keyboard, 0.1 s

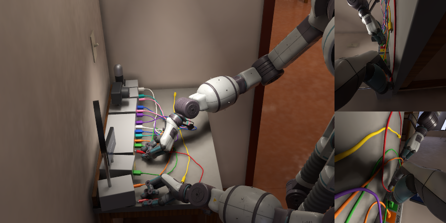R -129 1061 1241, -87 50 0, 3 5 -100, 2, tips 20 42 153, 24 75 155, 9 55 92. L -115 1071 991, -85 52 -8, 19 17 -97, 5, tips 19 -40 153, 23 -77 155, 9 -54 93. Base. Camera 1084, -2 57 82, 100 4 0

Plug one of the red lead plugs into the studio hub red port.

R> z3 thumb 0 3 0 index 0 -2 0 L> thumb 0 -2 0 index 1 2 0
